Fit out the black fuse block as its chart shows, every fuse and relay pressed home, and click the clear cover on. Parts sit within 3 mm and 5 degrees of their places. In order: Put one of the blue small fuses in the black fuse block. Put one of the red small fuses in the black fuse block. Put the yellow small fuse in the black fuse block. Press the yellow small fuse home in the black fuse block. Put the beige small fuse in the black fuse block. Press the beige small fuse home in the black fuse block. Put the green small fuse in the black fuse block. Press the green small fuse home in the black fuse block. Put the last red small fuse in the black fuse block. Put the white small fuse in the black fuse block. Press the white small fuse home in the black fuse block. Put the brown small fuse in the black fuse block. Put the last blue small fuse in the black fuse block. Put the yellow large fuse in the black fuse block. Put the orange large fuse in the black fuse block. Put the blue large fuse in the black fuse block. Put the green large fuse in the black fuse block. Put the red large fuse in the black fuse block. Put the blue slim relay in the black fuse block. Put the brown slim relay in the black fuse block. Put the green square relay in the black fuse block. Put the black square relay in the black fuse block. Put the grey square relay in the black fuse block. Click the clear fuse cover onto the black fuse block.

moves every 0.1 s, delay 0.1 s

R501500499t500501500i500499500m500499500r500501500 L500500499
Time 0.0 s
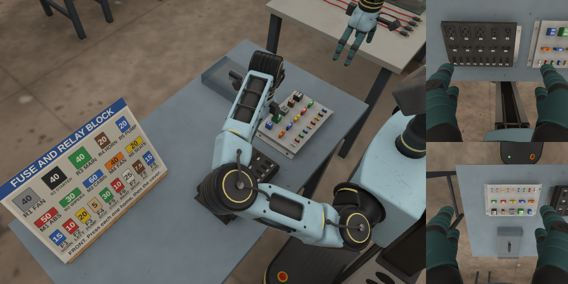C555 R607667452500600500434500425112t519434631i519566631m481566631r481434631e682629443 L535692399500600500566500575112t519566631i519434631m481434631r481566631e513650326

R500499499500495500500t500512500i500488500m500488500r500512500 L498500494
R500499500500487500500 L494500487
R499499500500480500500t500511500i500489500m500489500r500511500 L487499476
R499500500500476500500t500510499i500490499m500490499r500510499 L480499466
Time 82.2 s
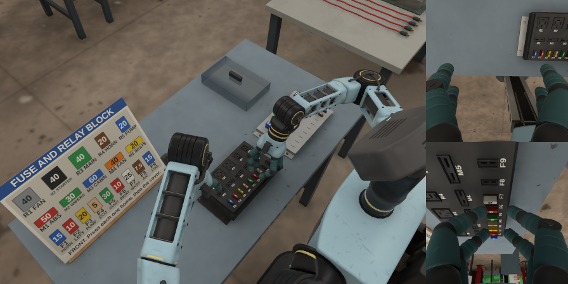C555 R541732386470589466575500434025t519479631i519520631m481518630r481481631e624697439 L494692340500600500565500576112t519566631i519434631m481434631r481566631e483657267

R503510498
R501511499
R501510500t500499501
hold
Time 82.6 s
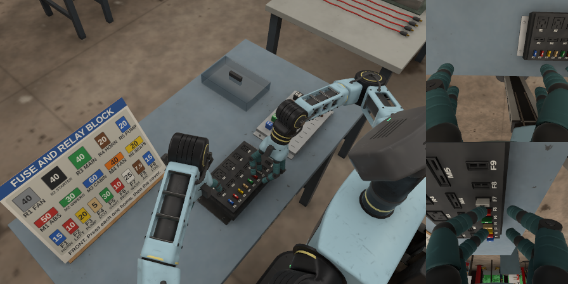C555 R542734384470589467575501434025t518479630i519521631m481521631r481479631e625697439 L494692340500600500565500576112t519566631i519434631m481434631r481566631e483657267

hold
R501507499t501498502
hold
Rt502497502
Rt502496502
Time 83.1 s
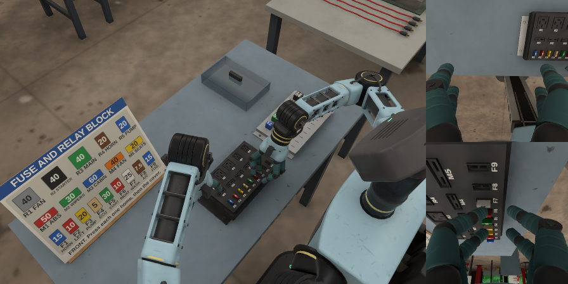C555 R542734384469589468575502434024t518480630i519521631m481521631r481479631e625697439 L494692340500600500565500576112t519566631i519434631m481434631r481566631e483657268

hold
R501504499t502496502
R501498499t503496503
R503491501
R505484505t502496502
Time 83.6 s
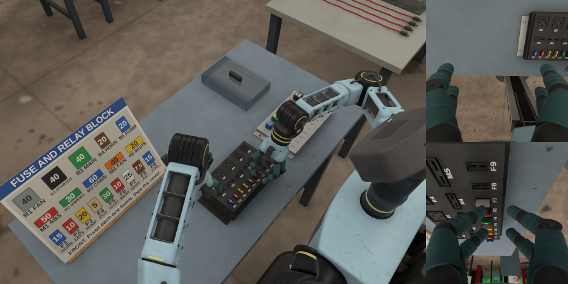C555 R542734384470590467575501434026t519479632i519521631m481521631r481479631e625697439 L494692340500600500565500576112t519566631i519434631m481434631r481566631e483657268

R514482516
R528486530t499501499
R540492542t498503498
R547497550
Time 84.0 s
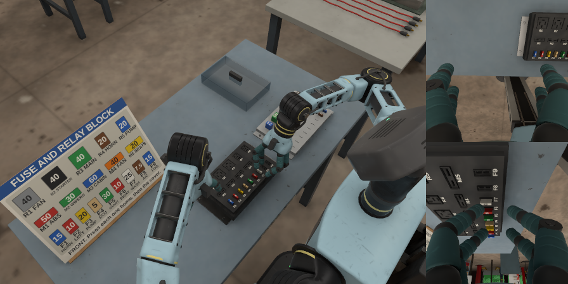C555 R548729391470589466575501434028t520476633i519521631m481521631r481479631e636693439 L493692340500600500565500576112t519566631i519434631m481434631r481566631e483657267

R549499553
R549500554
R549500554
R549500554
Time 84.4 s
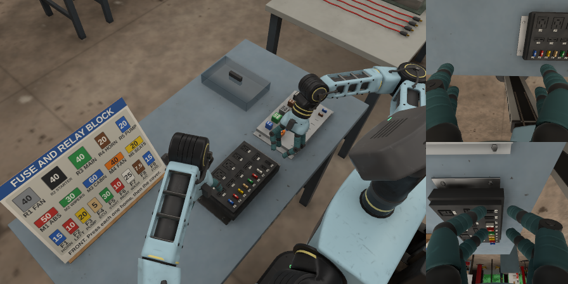C555 R561729406469589466575500434026t518479631i519521631m481521631r481479631e654685434 L494692341500600500565500576112t519566631i519434631m481434631r481566631e483657267

R550500555
R550500555
R550499555
R550499554e516487483
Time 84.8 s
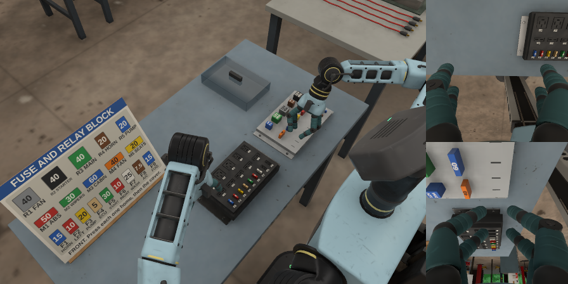C555 R579729427469589466575500434026t518479631i519521631m481521631r481479631e670674423 L494692341500600500565500576112t519566631i519434631m481434631r481566631e483657267

R549502554e512492487
R549506553e507496492
R542516545e503500497
R532527533
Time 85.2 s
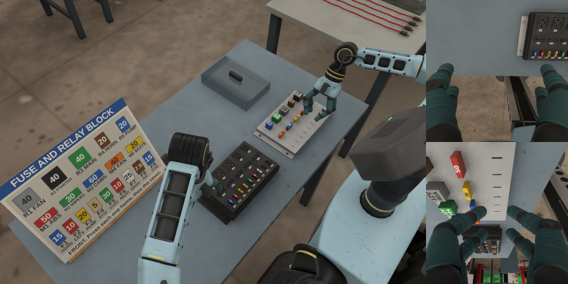C555 R593729443469589466575500434026t518479631i519521631m481521631r481479631e673672420 L494692341500600500565500576112t519566631i519434631m481434631r481566631e483657268

R519533520
R510532510
R504526503
R502519500
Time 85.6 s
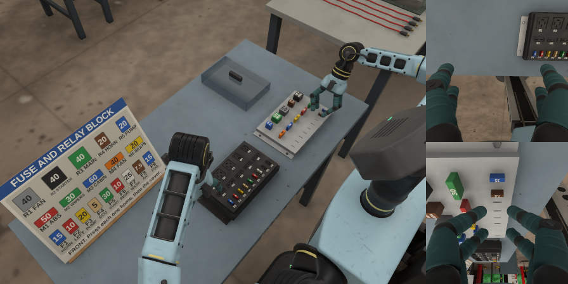C555 R601739452470589465575500434026t518479631i519521631m481521631r481479631e673673421 L494692341500600500565500576112t519566631i519434631m481434631r481566631e483657267

R501512499
hold
hold
hold
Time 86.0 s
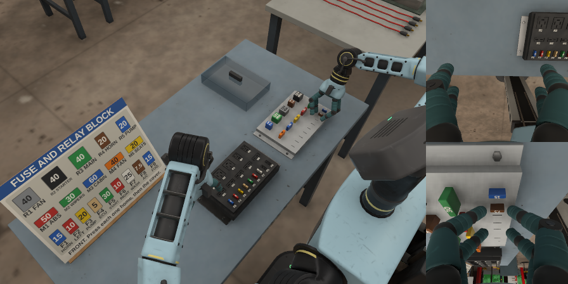C555 R601744453470589466575500434026t518479631i519521631m481521631r481479631e672673421 L494692341500600500565500576112t519566631i519434631m481434631r481566631e483657268

hold
hold
hold
R500499498
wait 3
R500499499499500500500t500506500i500494500m500494500r500506500
R500499499499500501500t500502499i500497499m500497499r500503499
